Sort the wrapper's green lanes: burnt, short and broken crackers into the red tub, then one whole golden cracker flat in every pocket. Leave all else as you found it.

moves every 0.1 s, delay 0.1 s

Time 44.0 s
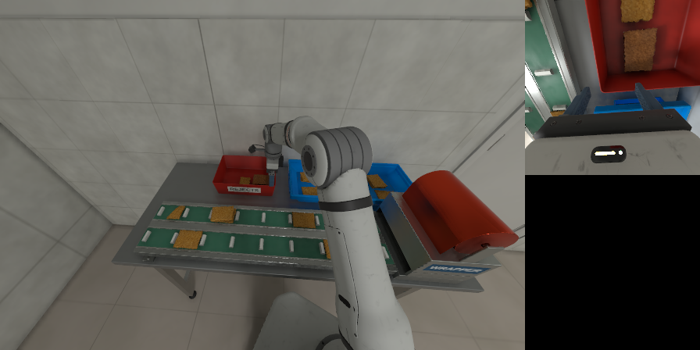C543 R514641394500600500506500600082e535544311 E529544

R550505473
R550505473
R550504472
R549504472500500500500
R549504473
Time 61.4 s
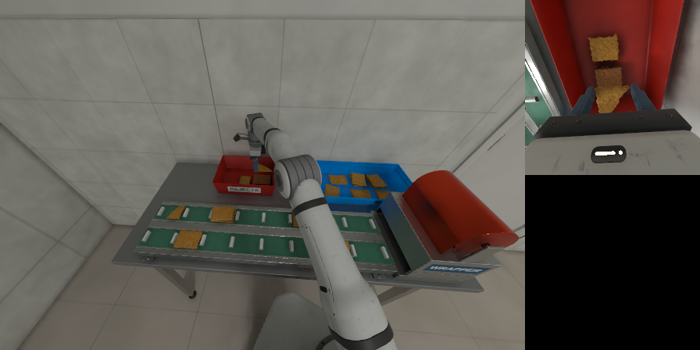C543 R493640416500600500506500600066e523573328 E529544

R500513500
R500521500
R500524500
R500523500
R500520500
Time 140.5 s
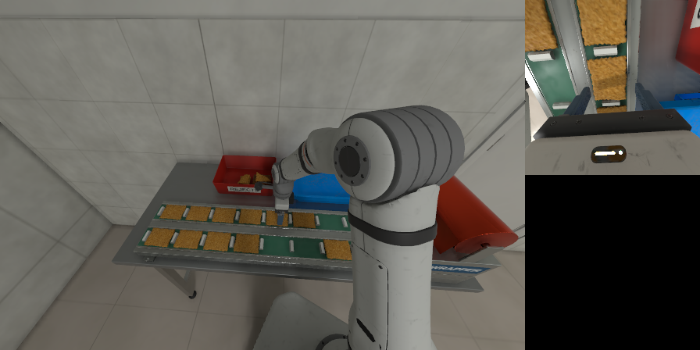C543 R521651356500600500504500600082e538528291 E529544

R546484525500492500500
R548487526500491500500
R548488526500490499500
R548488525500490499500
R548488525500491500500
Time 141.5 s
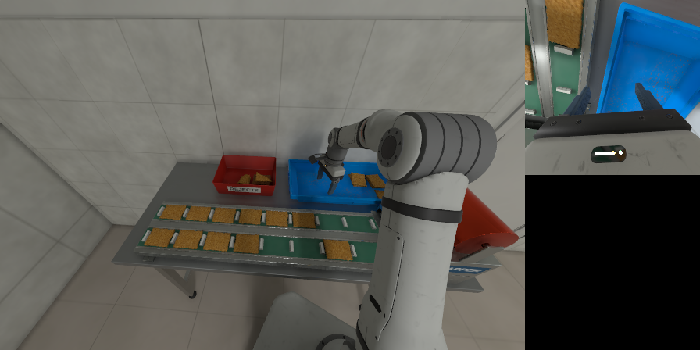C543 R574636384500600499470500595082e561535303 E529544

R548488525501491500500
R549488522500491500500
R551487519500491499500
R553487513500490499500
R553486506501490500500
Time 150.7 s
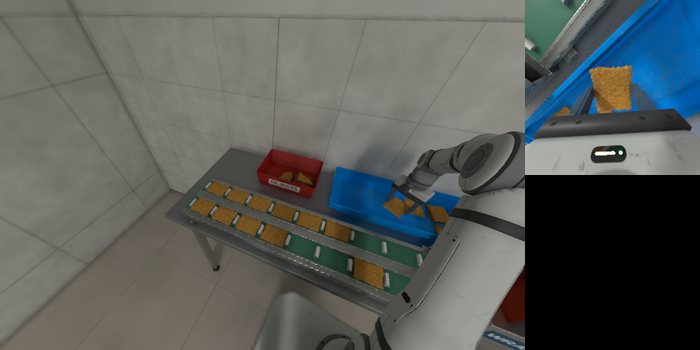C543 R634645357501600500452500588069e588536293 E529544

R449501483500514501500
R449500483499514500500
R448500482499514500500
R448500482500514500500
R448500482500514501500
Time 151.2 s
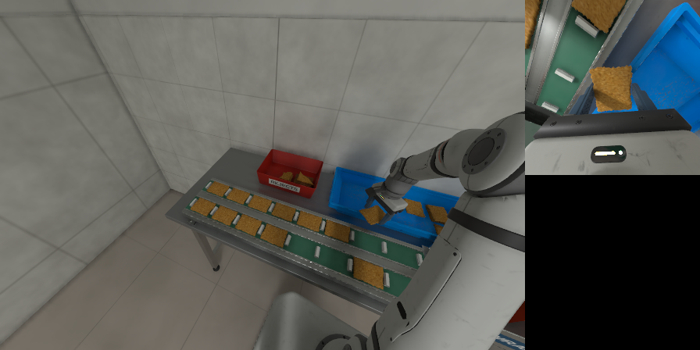C543 R606646348501600500477500597069e574527285 E529544

R448500483500514501500
R449501483500514500500
R449500482500514500500
R449500482500514501500
R448500483500514501500
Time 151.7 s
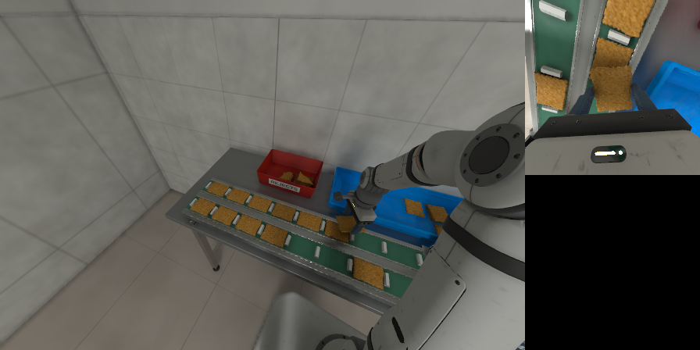C543 R582646339501600500500500600069e564521278 E529544

R448501483500514501500
R448501483500514500500
R449501483499514500500
R451501484499514501500
R454503485500513501500
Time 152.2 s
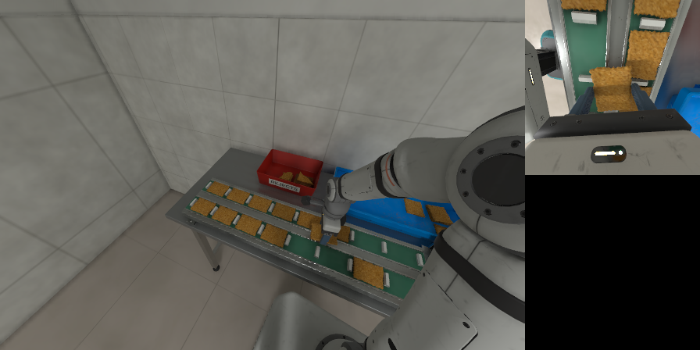C543 R552647329501600500529500596069e552518269 E529544

R461504487500510501500
R470505490500506501500
R481507494500503501500
R489508497
R495505499
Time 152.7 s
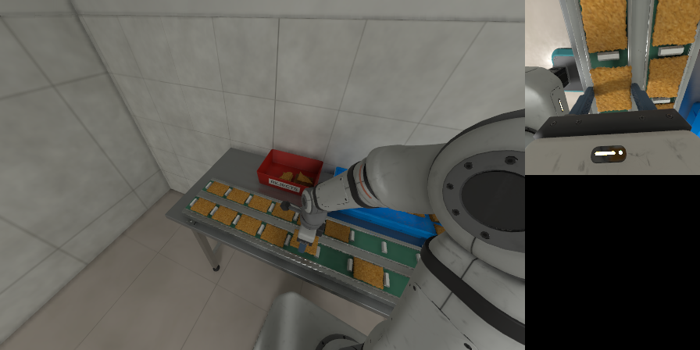C543 R538650324500600500539500592069e547518269 E529544

R499501500500500500500
hold
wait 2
R500505500
R501511499
R501514499
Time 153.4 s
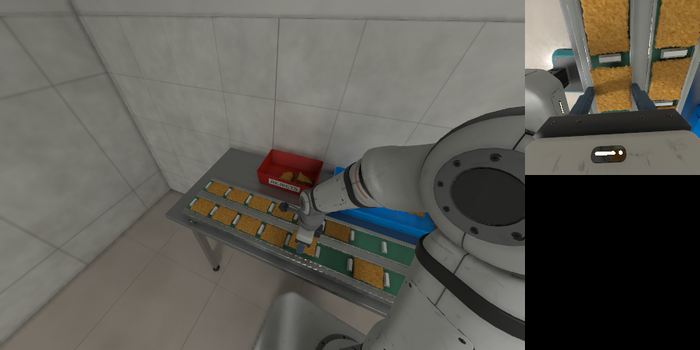C543 R537651324500600500539500592069e547518270 E529544

R501512500
R501509500
R500506500500500500513
R500503500
hold
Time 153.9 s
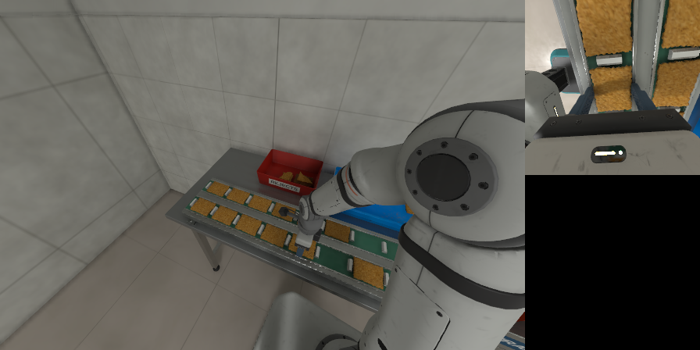C543 R538657324500600500539500592070e546520275 E529544

hold
hold
hold
R500492500
R503485501500499500500
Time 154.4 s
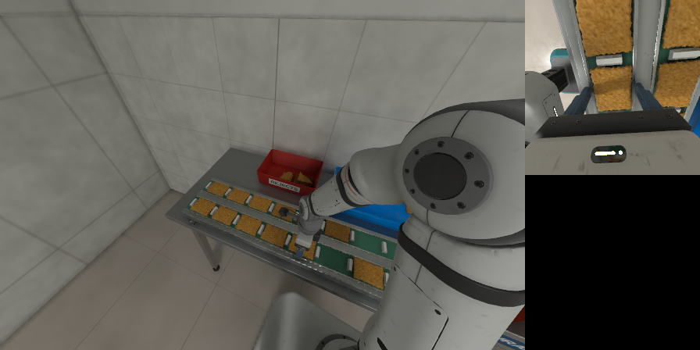C543 R538656324500600500539500592082e546519274 E529544

R518483505500496500500
R534486510500492500500
R545490515500487500500
R550494517500484500500
R552496517500483500500
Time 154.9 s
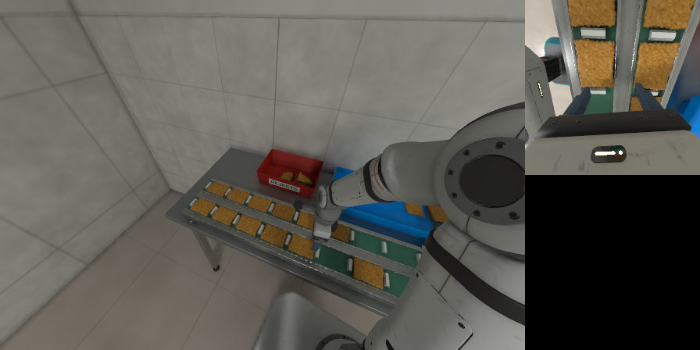C543 R553650329500600500525500597082e551518271 E529544

R553497517500482500500
R553497517500482499500
R553498517500482499500
R553498517500482499500
R554498517500482500500
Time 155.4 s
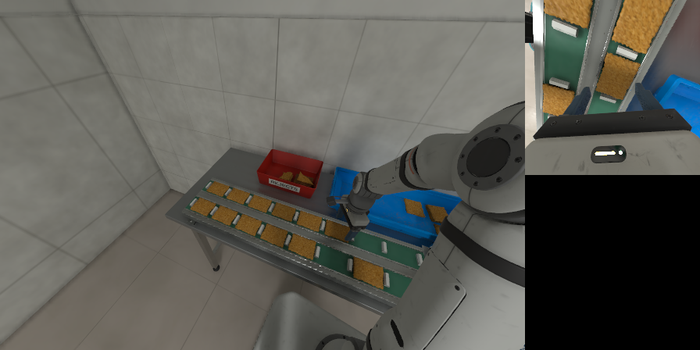C543 R580648338499600500493500600082e562521277 E529544

R553498517500482500500
R553498518500483499500
R553498518500483499500
R553497517500482499500
R553497517501482500500
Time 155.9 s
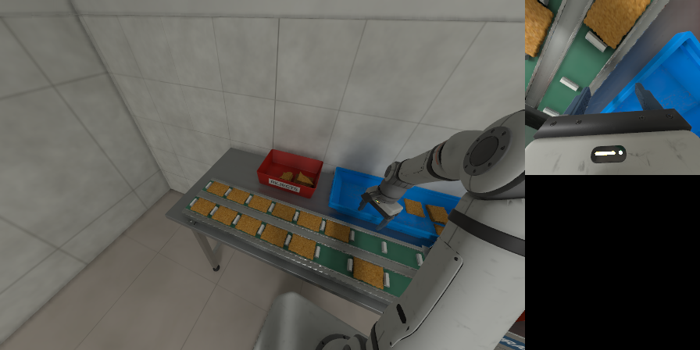C543 R611646348500600500458500591082e577528286 E529544

R552497517501483500500
R552498517500483499500
R553498517500482499500
R553498517500482499500
R553498517501483500500
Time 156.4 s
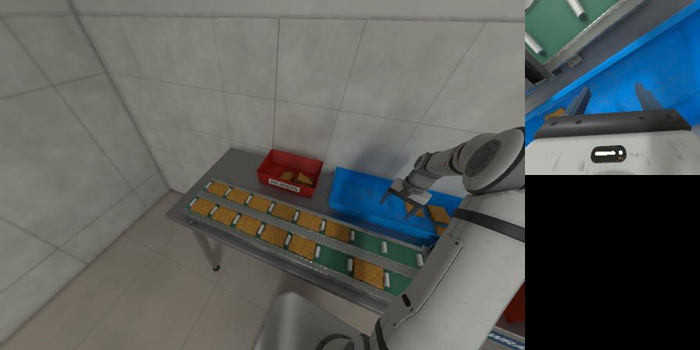C543 R637645356500600500434500575082e589536292 E529544

R552498517501483500500
R552498517500483500500
R550498516500483499500
R547500515500485499500
R540502513501488499500
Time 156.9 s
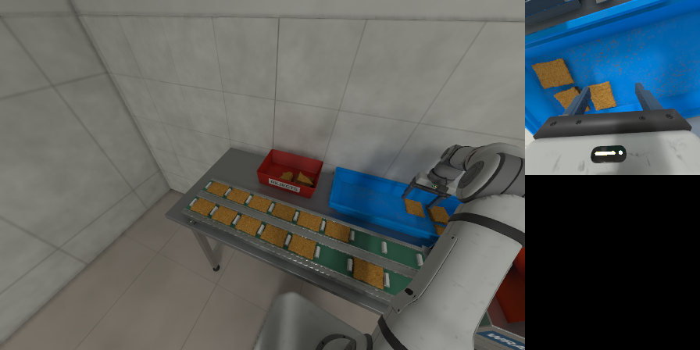C543 R666644366500600499412500548082e607556301 E529544

R532504511501492500500
R521506507500495500500
R511507503
R504505501
hold
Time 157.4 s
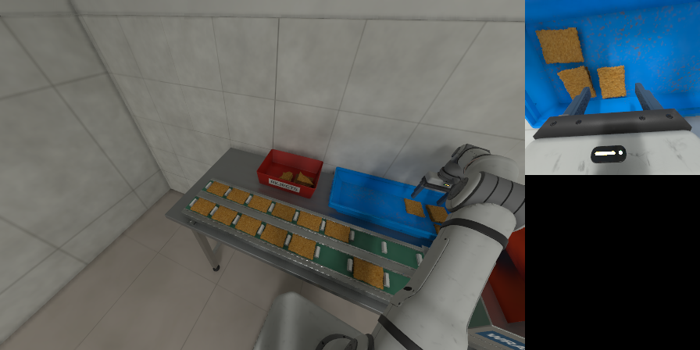C543 R676647370500600500409500541082e614567305 E529544

R500500500
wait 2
R501506503500499500500
R502513507500498500500
R503525508500498500500
R502531506501498500500
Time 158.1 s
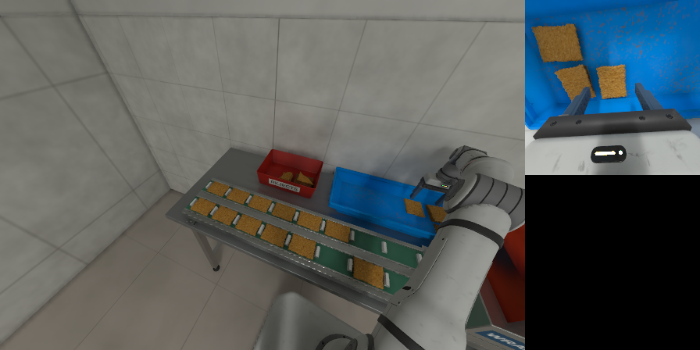C543 R677651372500600500408500539082e615572307 E529544

R501532503
R500527501500499499497
R500520500500500499500
R500512500
R500505500500500500497
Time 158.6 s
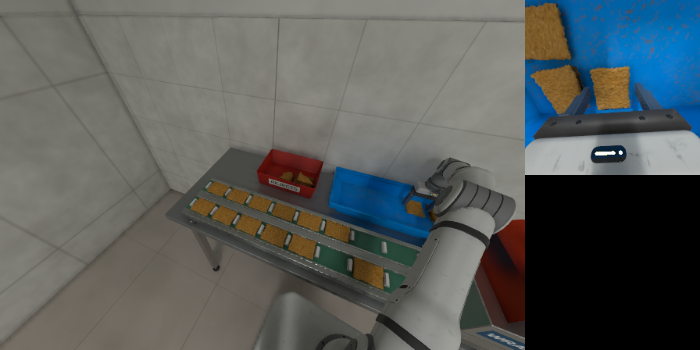C543 R678665373500600500407500538079e617578309 E529544

hold
R499500500500500500497
hold
R500500500500500500497
R500500500
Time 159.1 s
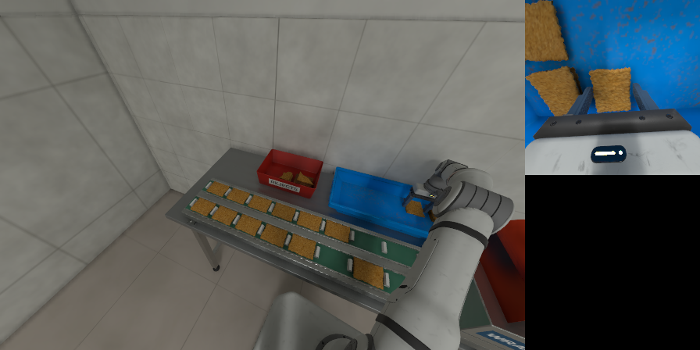C543 R677666373500600500407500538073e616578309 E529544

R500500500500500500497
hold
R500498500
R500492499
R499484499500501500500
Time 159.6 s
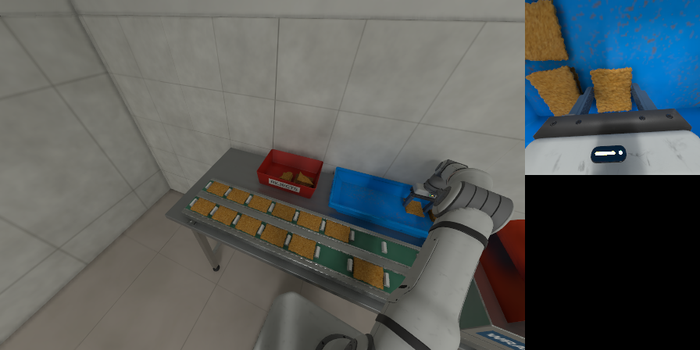C543 R678665373500600500407500538069e616578309 E529544

R495474497500506500500
R490467495500511500500
R483468491500515500500
R476474486500518500500
R471482484500519500500
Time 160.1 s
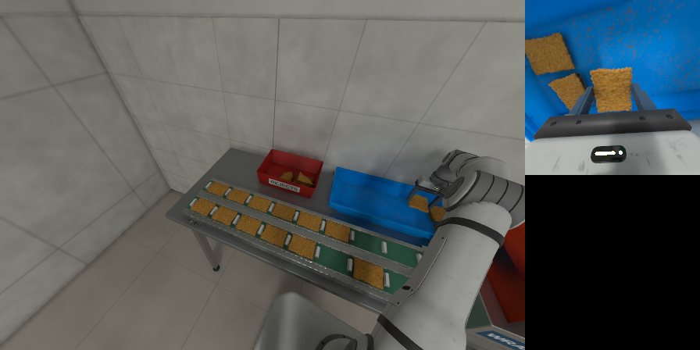C543 R672652370500600500415500553069e613567306 E529544

R468487482500519500500
R467491481500518500500
R466494481500518501500
R466496481499518501500
R466497481499519500500
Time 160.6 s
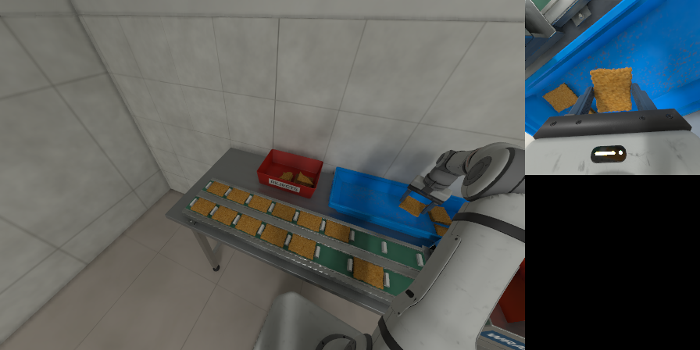C543 R653646359500600500441500581069e599545296 E529544

R466497481500519500500
R466497481500518500500
R466498481500518501500
R466498481499518501500
R466497481499518500500
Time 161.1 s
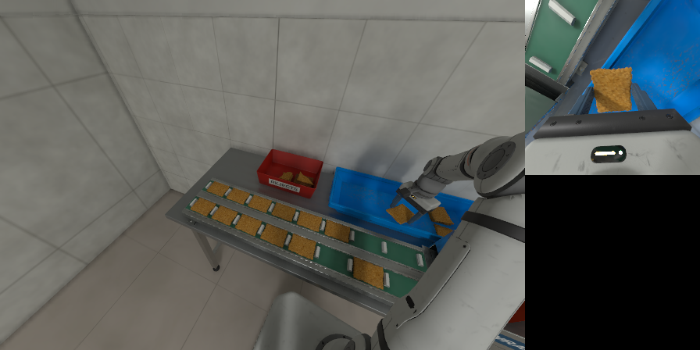C543 R635645349500600500472500596069e589534289 E529544

R466497482500518500500
R467498481500519500500
R467498481500519500500
R466498482500518500500
R466499481500518501500
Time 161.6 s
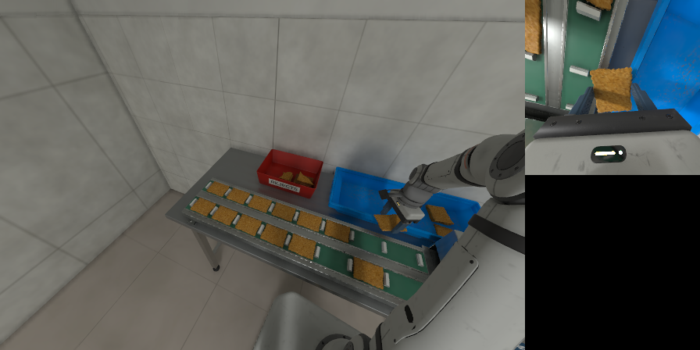C543 R617644339501600500506500600069e578525280 E529544

R466501481500518501500
R467504482499518500500
R471508484499516500500
R476511487500513500500
R486512491500508500500
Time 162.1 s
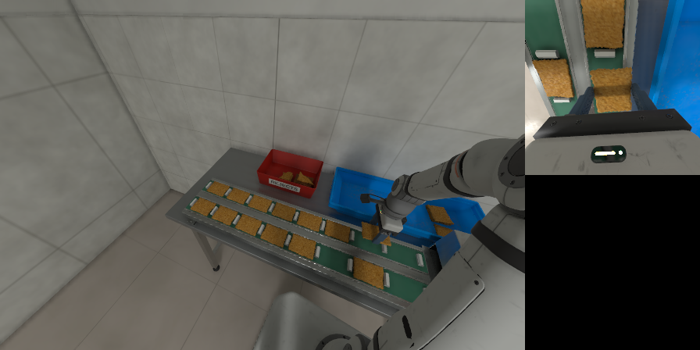C543 R601648330501600500536500593069e570521275 E529544

R493511496500504501500
R498507499500501501500
hold
hold
hold
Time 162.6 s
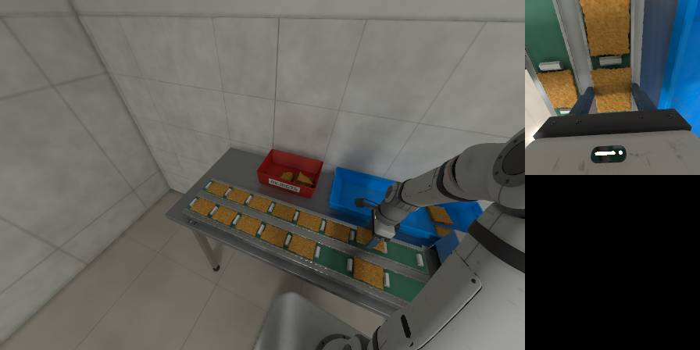C543 R600651329500600500539500592069e571522276 E529544

hold
R501505500
R502510499
R502513499
R501512499
R500510500
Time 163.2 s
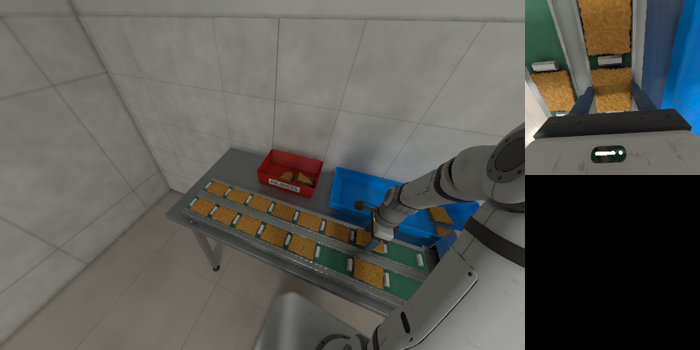C543 R600655329500600500539500592069e572523278 E529544

R500506500500499500513
R500503500
hold
hold
hold
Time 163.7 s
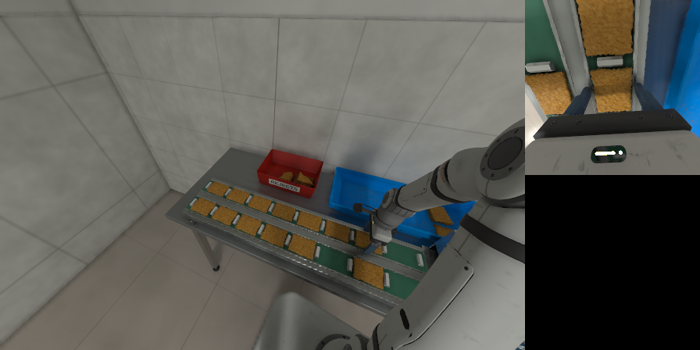C543 R600657329500600500538500592082e574524280 E529544

hold
R500492500
R501484501500501500500
R507474503500506500500
R515467507500511500500
R524467511500515500500
